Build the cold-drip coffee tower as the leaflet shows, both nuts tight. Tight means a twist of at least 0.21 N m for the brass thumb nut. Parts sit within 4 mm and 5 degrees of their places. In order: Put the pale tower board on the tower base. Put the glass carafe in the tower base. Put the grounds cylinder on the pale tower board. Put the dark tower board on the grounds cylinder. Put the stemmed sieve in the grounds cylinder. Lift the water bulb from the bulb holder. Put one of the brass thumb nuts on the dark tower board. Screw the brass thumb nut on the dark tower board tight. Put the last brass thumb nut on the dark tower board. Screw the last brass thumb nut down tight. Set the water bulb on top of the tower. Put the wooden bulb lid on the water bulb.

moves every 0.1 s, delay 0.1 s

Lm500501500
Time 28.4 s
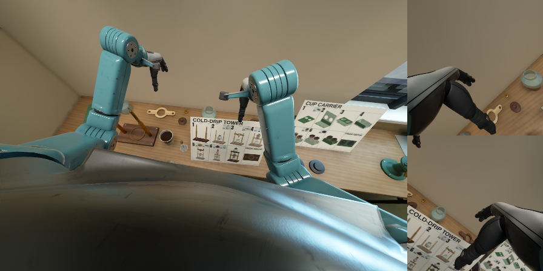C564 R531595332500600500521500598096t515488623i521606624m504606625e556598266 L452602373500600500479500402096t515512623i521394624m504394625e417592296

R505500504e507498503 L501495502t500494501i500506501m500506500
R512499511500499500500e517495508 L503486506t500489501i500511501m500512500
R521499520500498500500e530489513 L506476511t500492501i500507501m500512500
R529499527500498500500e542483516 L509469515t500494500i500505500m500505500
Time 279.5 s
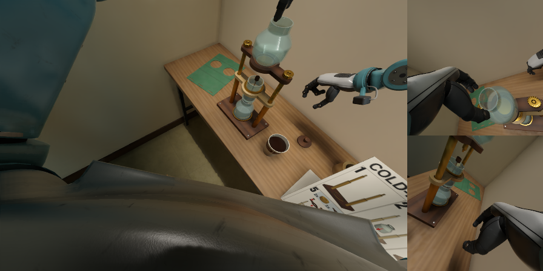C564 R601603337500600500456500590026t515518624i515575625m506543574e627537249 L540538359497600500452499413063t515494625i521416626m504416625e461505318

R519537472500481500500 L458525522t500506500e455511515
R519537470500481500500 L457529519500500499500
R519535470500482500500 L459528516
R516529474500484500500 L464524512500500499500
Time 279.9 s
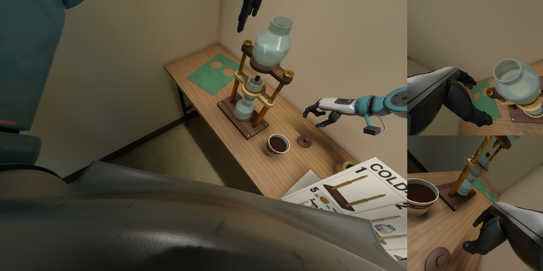C564 R609619325500600500433500575026t515518624i515575625m506543574e628543243 L523549368499600501452500413078t515500625i521407626m504407625e442511324

R512522479500487499500 L471518509
R509516484500491499500e500502498 L479512505
R508512488500494500500 L484509503
R505507493500496500500 L490505502
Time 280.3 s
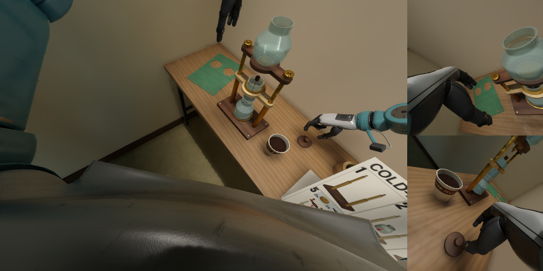C564 R613626318500600501423500564026t515518624i515575625m506543574e628546242 L513555370499600501451500413078t515500625i521407626m504407625e433515325

R503504496 L495502502
L498500501
hold
hold
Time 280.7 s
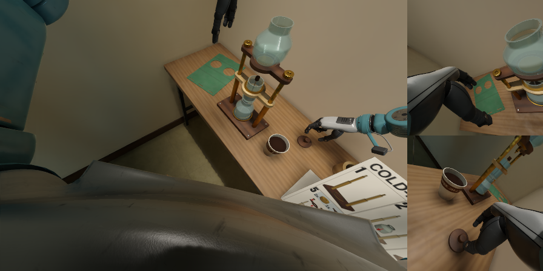C564 R614627317500600500422500563026t515518624i515575625m506543574e628546241 L512555371499600500451500413078t515500625i521407626m504407625e431515325

hold
R500505501499499500500
R501510501
R501514501
R500516501
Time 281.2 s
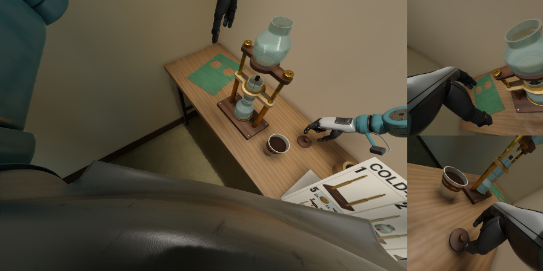C564 R614630317500600499422500562026t515518624i515575625m506543574e627548243 L512556371499600500452500413078t515500625i521407626m504407625e431515325

R500516500
R500513500
R500509500
R501506500
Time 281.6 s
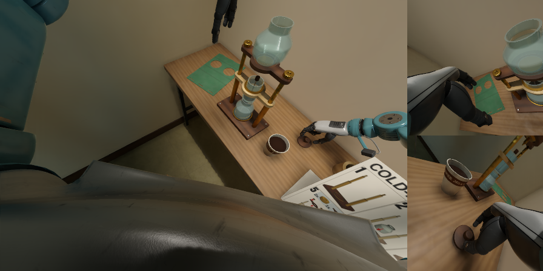C564 R614636317500600499422500562026t515518624i515575625m506543574e626551245 L512555371499600500452500413078t515500625i521407626m504407625e431515325

R500505500
R499504500
hold
hold
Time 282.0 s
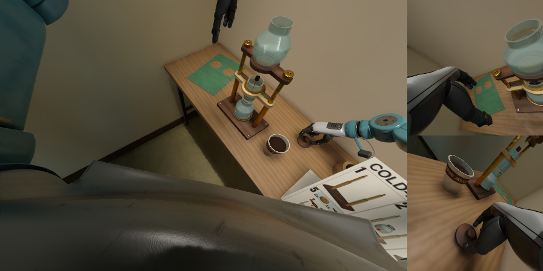C564 R614638317500600499422500562026t515518624i515575625m506543574e626552246 L512555371499600500451500413078t515500625i521407626m504407625e431515325

hold
Rt500505500i500496500
hold
Rt500505500i500496500
Rt500504500i500496500
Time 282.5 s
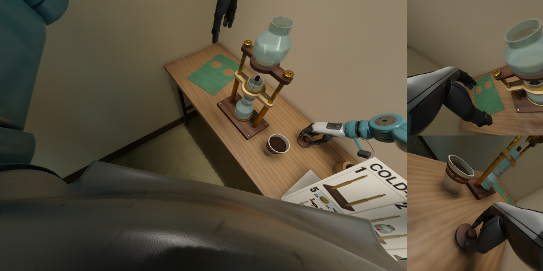C564 R614638317500600500422500562020t515523624i515572625m506543574e626552246 L512555371499600500451500413078t515500625i521407626m504407625e431515325

Rt500504500i500496500
Rt500504500i500496500
Rt500504500i500496500
Rt500504500i500496500
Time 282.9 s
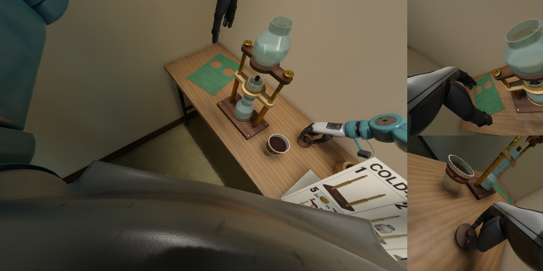C564 R614638317500600500422500562013t515527624i516567625m506543574e626552246 L512555371499600500452500413078t515500625i521407626m504407625e431515325

Rt500504500i500496500
Rt500504500i500496500
Rt500504500i500496500
Rt500502499i500499499
Rt500505498i500495498m500500498
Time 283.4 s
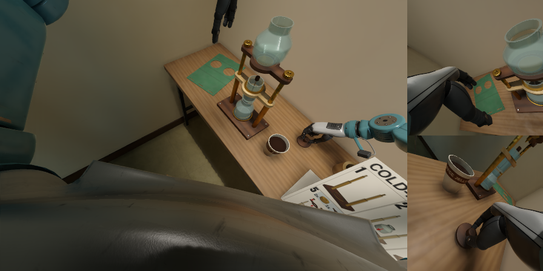C564 R614638317500600500422500562008t515531625i516564626m506543574e626552245 L512555371499600500452500413078t515500625i521407626m504407625e431515325

Rt501509497i501492497m500500497
Rt501510497i501491497m500500497
Rm500500497
Ri501491498m500500497
Rm500500497
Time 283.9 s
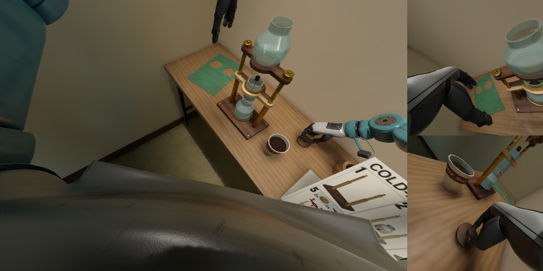C564 R614638317500600500422500562007t515532624i515563624m506544571e626552246 L512555371499600500452500413078t515500625i521407626m504407625e431515325

Rm500500497
hold
Rm500500497
R501499500
R501494500t500509498m500500497
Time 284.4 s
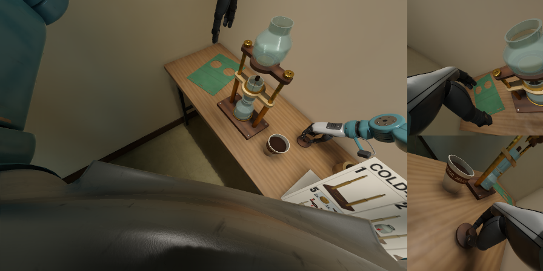C564 R614638317500600499422500562007t515532624i515563625m506544566e626552246 L512555371499600500452500413078t515500625i521407626m504407625e431515325

R500488500
R496482503
R493477505500501500500m500501498
R486470510500502500500
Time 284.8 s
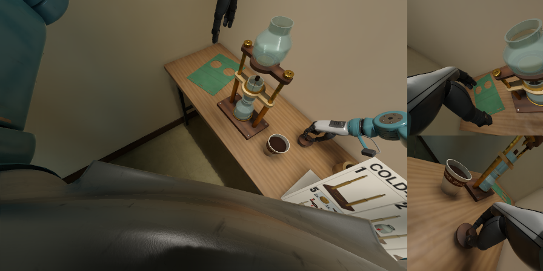C564 R613632318500600500422500563007t515532624i515563625m506544564e627548244 L512555371499600500452500413078t515500625i521407626m504407625e431515325

R480464514500503500500e503482500
R477458516500504500500
R475455516500505501500
R474454515500505501500
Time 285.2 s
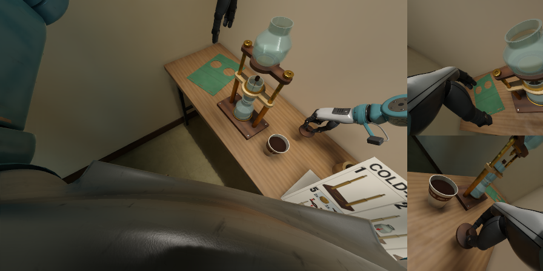C564 R605616323500600500425500566007t515532624i515563625m506545562e628541244 L512556371499600500452500413078t515500625i521407626m504407625e431516325

R475453514500505500500
R476453513500506500500
R476452511499507501500e499482507
R477451510499507501500
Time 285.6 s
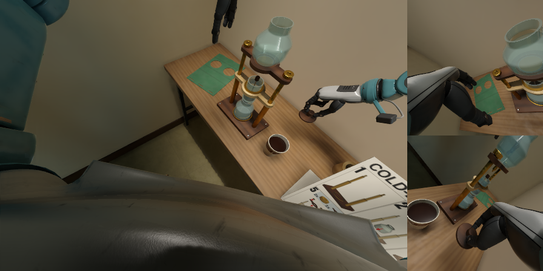C564 R595597329500600500431500572007t515532624i515563625m506545562e628535246 L512556371499600500452500413078t515500625i521407626m504407625e431515325

R477451509500507500500
R478451508500508500500
R478450507500509500500
R479449507500509500500e495479511
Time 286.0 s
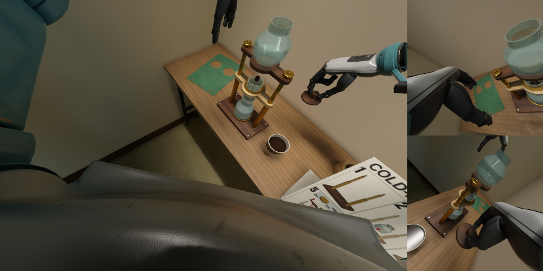C564 R586576333500600499440500580007t515532624i515563625m506545562e627528249 L512556371499600500452500413078t515500625i521407626m504407625e431516325

R479450506500509500500e494477512
R479450505500510501500e492477512
R478450505500510501500e490475513
R478450506500511500500e487475517
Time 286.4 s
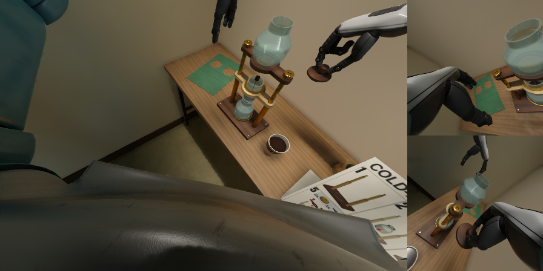C564 R577554335500600500452500587007t515532624i515563625m506545562e624518254 L512555371499600500452500413078t515500625i521407626m504407625e431515325

R476451507499511500500e484474519
R472454510500511500500e479471522
R468460514500512500500e474469524
R464473522500513500500
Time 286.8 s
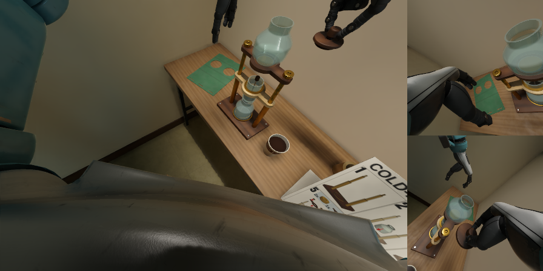C564 R566534339500600499466500594007t515532624i515563625m506545562e615506263 L512555371499600500452500413078t515500625i521407626m504407625e431515325

R462486528500513500500
R468499528500511500500
R476505523501508500500
R483508517501506500500
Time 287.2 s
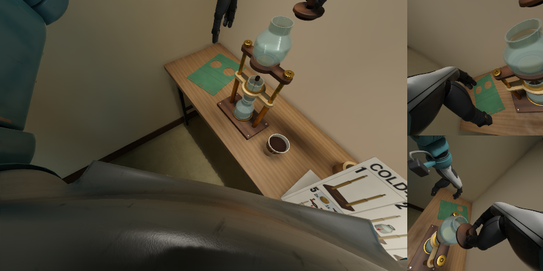C564 R552530350499600498483501599007t515532624i515563625m506545562e603500275 L512556371499600500452500413078t515500625i521407626m504407625e432515325

R488507512501505500500
R493505508500504500500
R496503505
R498502503
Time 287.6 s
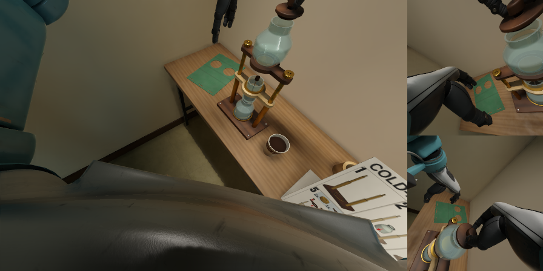C564 R547532355499600499490501599007t515532624i515563625m506545562e599500279 L512555371499600500452500413078t515500625i521407626m504407625e431515325

hold
hold
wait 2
R500500499501501500500
R500502498503500500500
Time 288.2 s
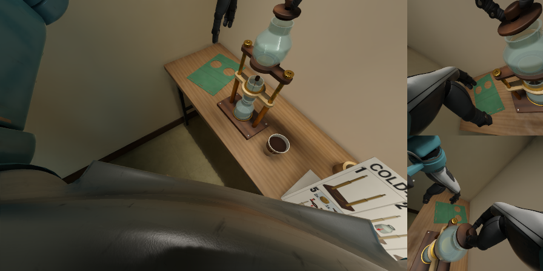C564 R547533355499600499490501599007t515532624i515563625m506545562e599500279 L512555371499600500451500413078t515500625i521407626m504407625e431515325

R500502498503500501500
R500503498
R500503500
R500504500
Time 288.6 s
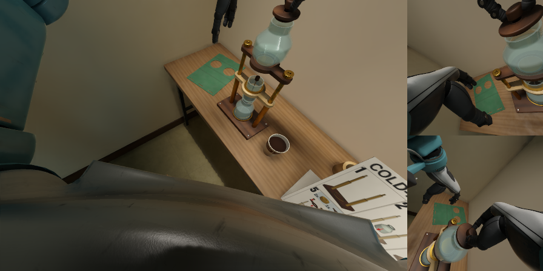C564 R547534354498600502490498599007t515532624i515563625m506545562e600501278 L512555371499600500452500413078t515500625i521407626m504407625e431515325

R500505500
R500505500
R500505500
R500505500e500498499
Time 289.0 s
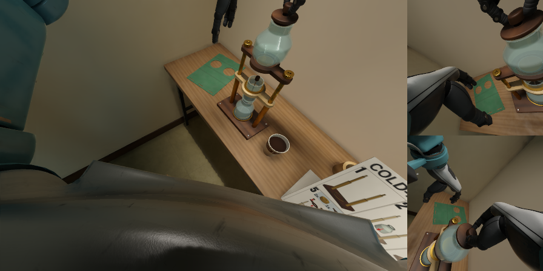C564 R547535355499600502490498599007t515532624i515563625m506545562e601502278 L512555371499600500452500413078t515500625i521407626m504407625e431515325

R500504500
R500502500
hold
hold
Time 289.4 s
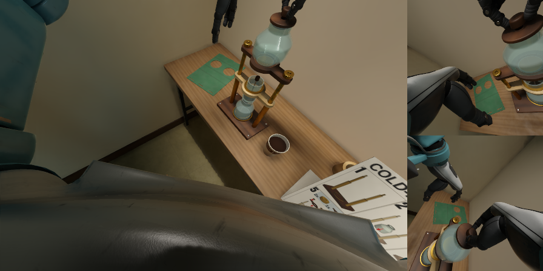C564 R547537355499600502490498599007t515532624i515563625m506545562e601501278 L512555371499600500452500413078t515500625i521407626m504407625e431515325

hold
Rt501504499i501496499 L493500501500500499500
R500499500t500499500i500499500 L485500503
R499494500i500501500 L477500505
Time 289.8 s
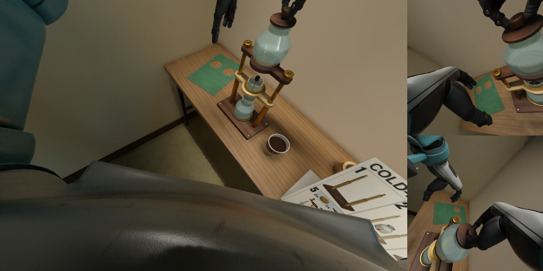C564 R547537355498600502490498599008t515531624i515564625m506545562e601501278 L510555371500600501452500413078t515500625i521407626m504407625e428516324

R500488500t500499500i500502500 L473501505
R502482499t500498500i500502500 L474501505e479500496
R507479500t500497500i500503500 L479500504
R519479500500500499500t500491500i500508500m500499504 L484499503499500500500
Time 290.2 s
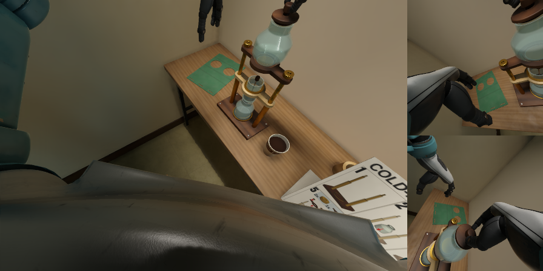C564 R547531354499600502490498599011t515529624i515566625m506545562e600499277 L500556373500600501452501413078t515500625i521407626m504407625e420516323

R534480500t500490500i500509500m500499506 L488500502
R544484500499500500500m500501507 L492501502
R549487500499500500500m500500506 L496501501500500500500
R551490501499500499500m500500505e513501487
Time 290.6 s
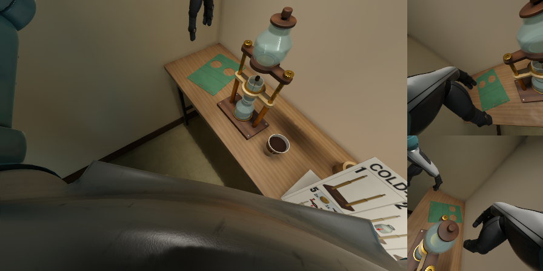C564 R562524354499600501490499599025t515520624i515575625m506544569e606500273 L495556374500600500451500413078t515500625i521407626m504407625e417517322

R550490501m500499504
R541491500
R532493500
R523494500
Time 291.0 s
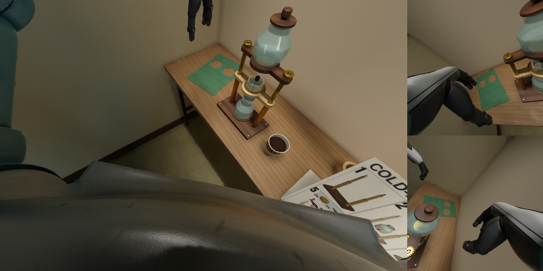C564 R581520354500600501490499599026t515519624i515575625m506543574e609501269 L495556374500600500451500413078t515500625i521407626m504407625e417517322

R517495500
R510497500
R506499500
hold
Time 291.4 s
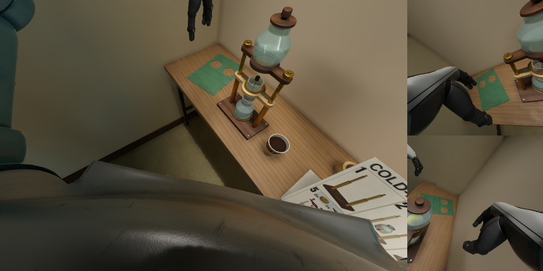C564 R587518354500600501490499599026t515519624i515575625m506543574e610501268 L495556374500600500452500413078t515500625i521407626m504407625e417517322

hold
hold
hold
hold
